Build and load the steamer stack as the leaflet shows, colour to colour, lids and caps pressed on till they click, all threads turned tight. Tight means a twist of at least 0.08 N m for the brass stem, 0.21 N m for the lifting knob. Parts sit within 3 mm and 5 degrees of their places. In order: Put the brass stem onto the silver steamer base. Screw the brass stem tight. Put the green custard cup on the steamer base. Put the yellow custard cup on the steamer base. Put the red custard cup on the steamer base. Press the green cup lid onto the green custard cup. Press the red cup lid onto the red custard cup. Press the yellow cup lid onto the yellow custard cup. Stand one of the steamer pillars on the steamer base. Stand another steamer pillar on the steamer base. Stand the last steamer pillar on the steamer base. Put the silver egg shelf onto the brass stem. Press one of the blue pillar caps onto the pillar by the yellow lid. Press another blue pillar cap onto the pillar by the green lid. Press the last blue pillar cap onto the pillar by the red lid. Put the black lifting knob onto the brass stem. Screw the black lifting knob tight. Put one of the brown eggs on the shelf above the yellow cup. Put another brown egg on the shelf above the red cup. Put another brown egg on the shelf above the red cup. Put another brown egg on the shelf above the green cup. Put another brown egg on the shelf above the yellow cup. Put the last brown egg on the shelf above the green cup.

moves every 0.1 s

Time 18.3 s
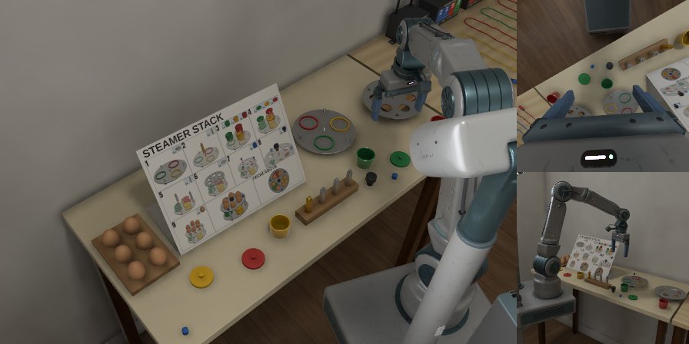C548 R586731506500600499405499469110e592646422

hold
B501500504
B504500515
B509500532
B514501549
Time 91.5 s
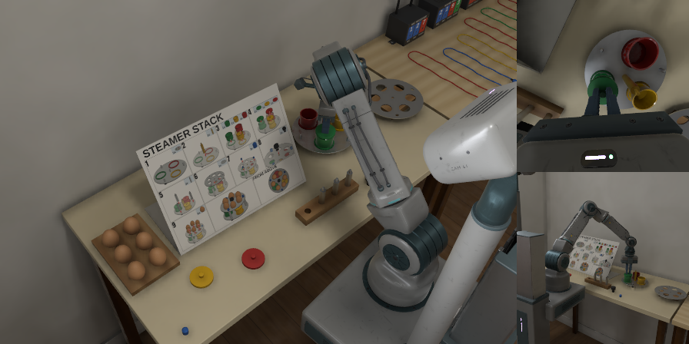C548 R549779540500600501518499598011e541671467

R499508500
R499506500
R500506500
R500509500
R500510500
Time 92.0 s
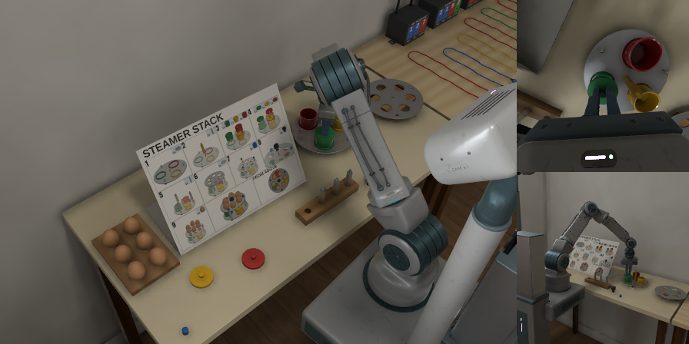C548 R549781540500600501518499598011e541671468

R500510500
hold
hold
R500505500
R500501500500500500500
R500500500
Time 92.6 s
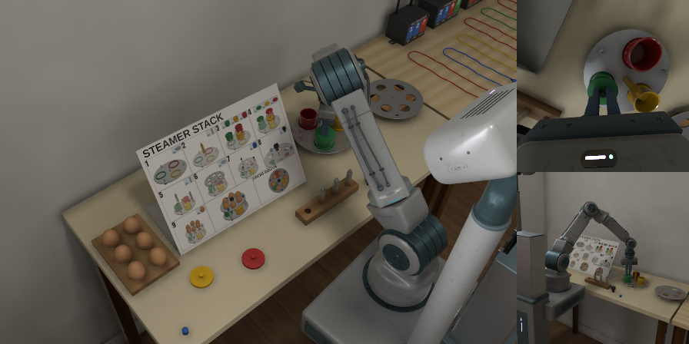C548 R549781540500600501518499598011e541671468

R500500500500500500517
hold
hold
hold
R500499500
R500495500
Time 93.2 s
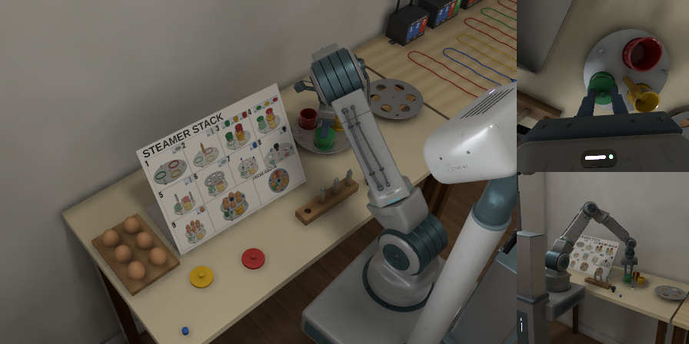C548 R549781540500600501519499598028e541671468

R500489499
R500480495501499500500
R500473487500497500500
R501473471500496500500e507477469
R502479455500496500504
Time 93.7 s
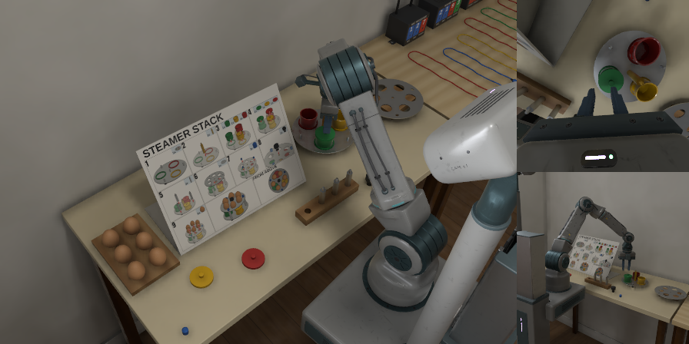C548 R549770532500600501515499599029e543665460

R501489444500495500500
R499497441499495500500
R494502441499496500500
R488503442499496500500
R482503443499496500500
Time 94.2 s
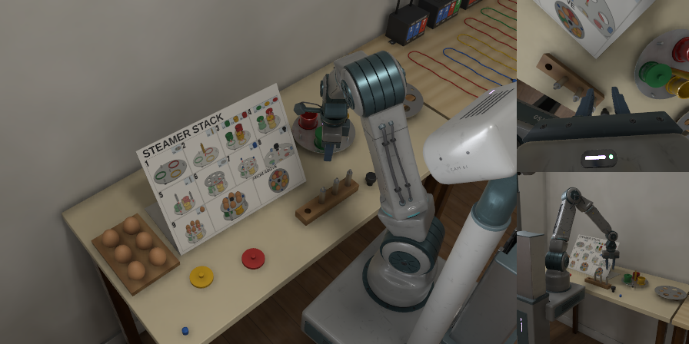C548 R547769503500600501507499600032e552652439

R477504445499495500500
R471504448499496500500
R467504449500496500500
R464503452500496500500
R463503453499495500500
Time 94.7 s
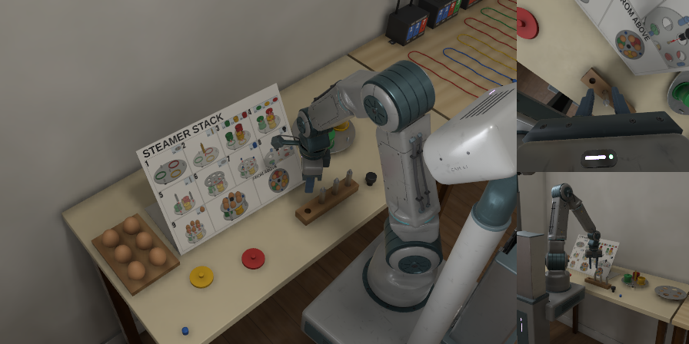C548 R532771477500600501499499600032e560647425

R461503454499496500500
R460504455499496500500
R459504455500496500500
R460505456500496500500
R461508456499495501500
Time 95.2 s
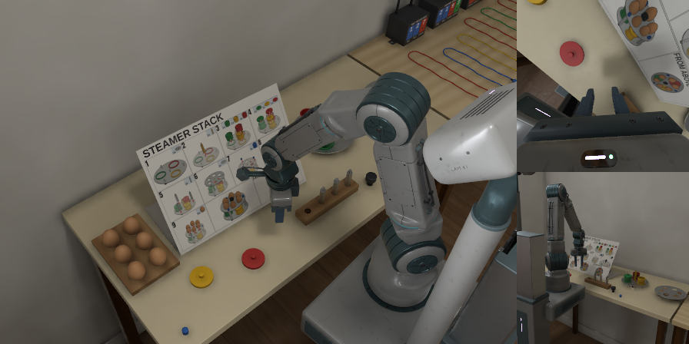C548 R512773454501600501492499600032e557647417

R462512457499495501500
R465518461499495500500
R470523467500496500500
R480524479500497500500
R490520489499497501500
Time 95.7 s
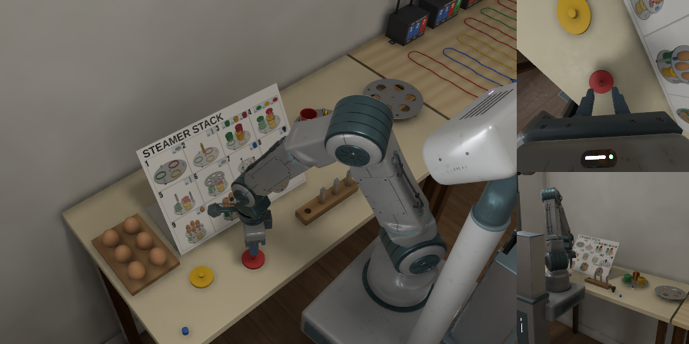C548 R498783438501600501485499599032e543653410

R497512497
hold
hold
hold
R502506500
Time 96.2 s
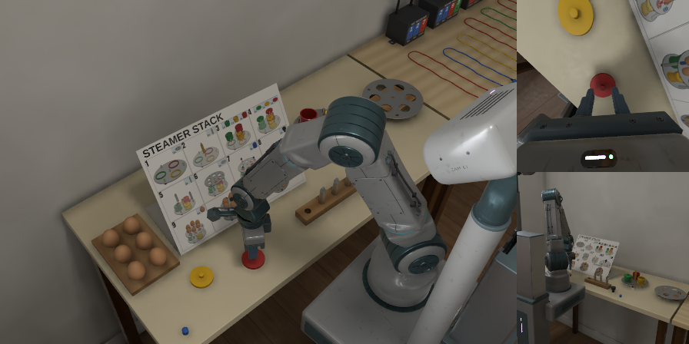C548 R498785438500600500484500599032e540654411

R503513500
R503517501
R501516501
R501514500
R500511500
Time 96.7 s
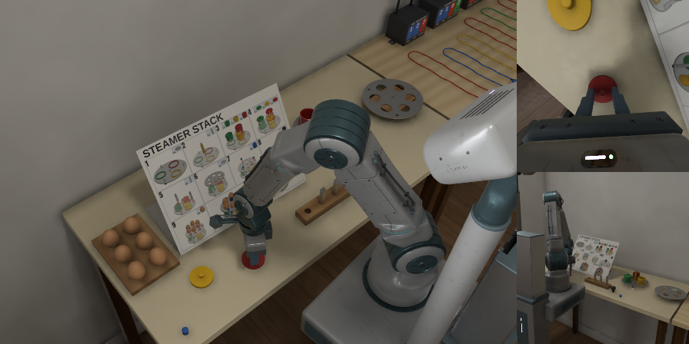C548 R499793438500600500484500599032e535657412

R500506500
hold
hold
R500500500501500500468
hold
hold
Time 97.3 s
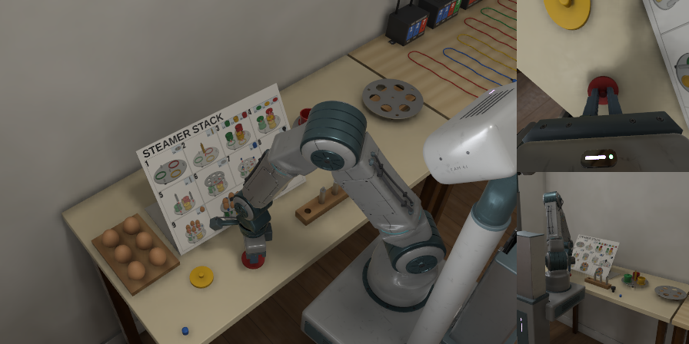C548 R499794438500600501484499599012e533658412

hold
hold
hold
R500496500
R500491501
R504483505
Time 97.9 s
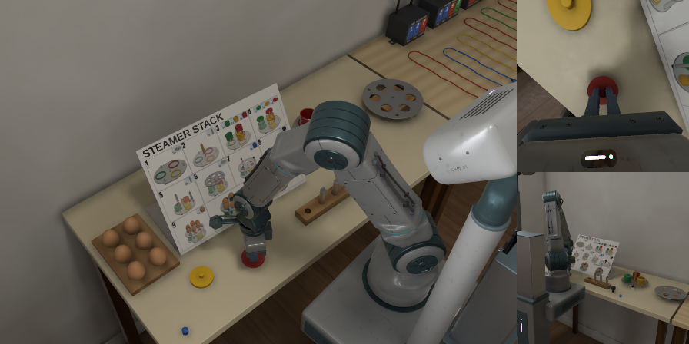C548 R499791438500600501484499599011e535657412

R509477513
R518475525
R526477536
R531481544
R533485547
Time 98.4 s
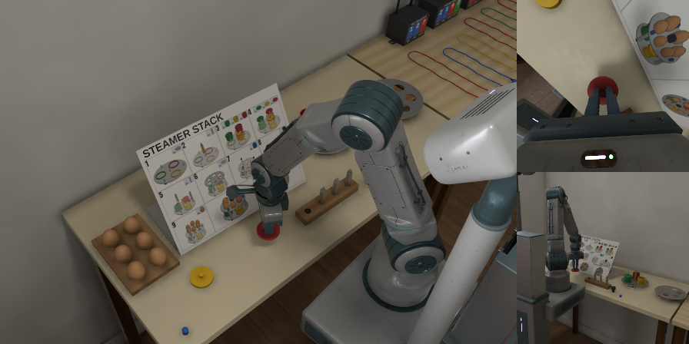C548 R510780454500600500484500599011e547651417

R533487548
R534488548
R533488548
R534489547
R533489548500500499500
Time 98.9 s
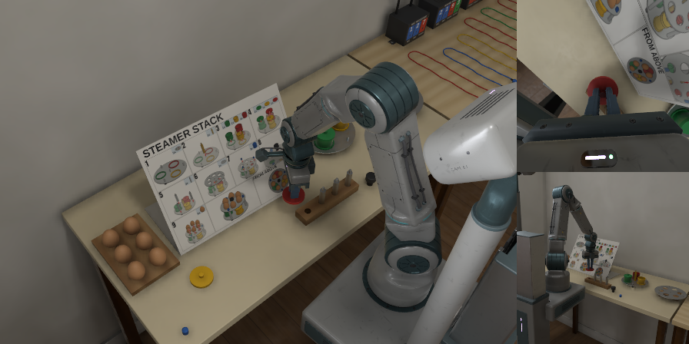C548 R526774478500600500484500599011e554649426

R534489547
R533488548
R534488548
R533488548
R533489547
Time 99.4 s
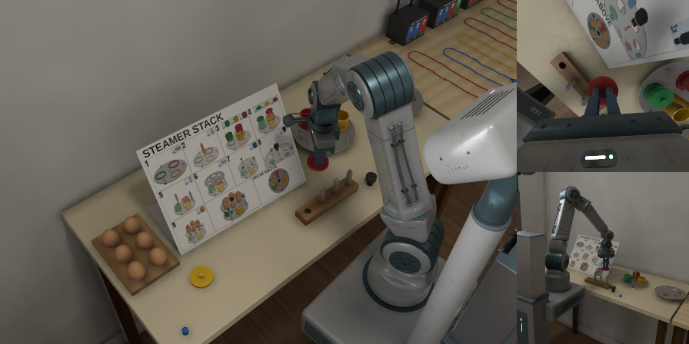C548 R542769502500600500483500599011e554650437

R531488548
R530488549
R525488551
R520488553
R512488555
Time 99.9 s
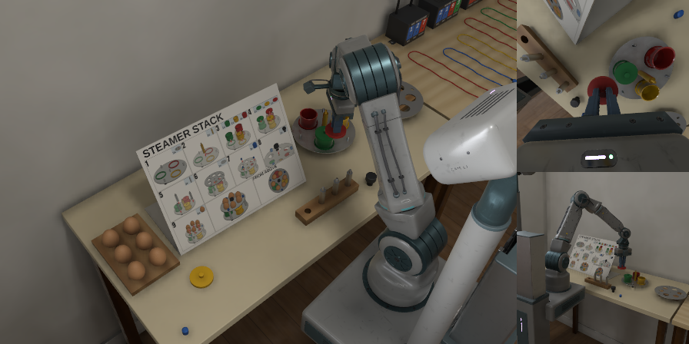C548 R554762528500600500484500599011e552656451

R503489556
R489491554
R476493551
R467501546
R465511542
